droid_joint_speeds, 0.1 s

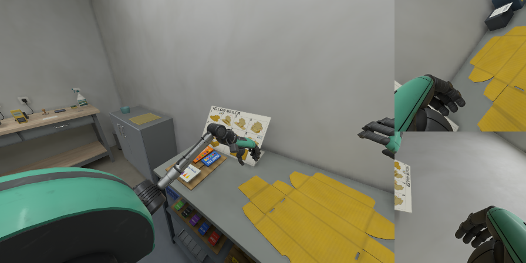R joints 50 43 -38 107 64 -20 -47, 615 -77 1200, 90 25 -35, 1 81 58, 45, tips 15 17 124, 21 77 125, 4 77 125, -12 77 122, -28 79 109. L joints 32 32 -9 98 56 -72 -19, 578 218 1014, 20 -15 -97, -79 56 -25, 45, tips 15 -17 124, 21 -77 125, 4 -76 125, -12 -77 122, -28 -79 109. Torso joints 312. Base. Head 43 24. Camera 95 63 1399, 64 62 -45, 68 -73 -4

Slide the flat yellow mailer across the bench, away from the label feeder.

[-0.52, -0.12, 0.68, 0.01, -0.09, -0.98, 0.55, 0.53, 0.000, 0.000, 0.000, 0.000, 0.000, 0.000, 0.000, 0.000, 0.000, 0.000, 0.000, 0.000, 0.000, 0.000, 0.000, 0.00, 0.00, 0.00, 0.00, 0.00, 0.00, 0.00, 0.53, 0.000, 0.000, 0.000, 0.000, 0.000, 0.000, 0.000, 0.000, 0.000, 0.000, 0.000, 0.000, 0.000, 0.000, 0.000, 0.001, 0.000, 0.000, 0.00, 0.00, 0.00]
